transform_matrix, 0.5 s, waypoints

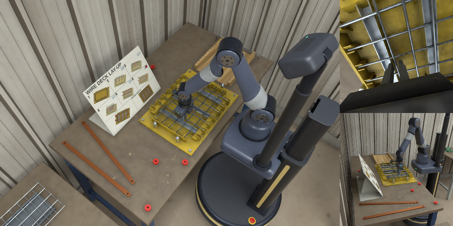R 409 138 890, -1 0 -100, 0 -100 0, 16. Base. Camera -86 917 2220, 35 -46 -81, -80 -60 0
matrix: 1.000 0.003 -0.005 0.409 0.003 -1.000 0.000 0.138 -0.005 0.000 -1.000 0.890; gripper: 0.016
base: 0.000 0.000 0.000

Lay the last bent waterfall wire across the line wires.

matrix: 1.000 0.005 0.005 0.410 0.005 -1.000 0.000 0.136 0.005 0.000 -1.000 0.908
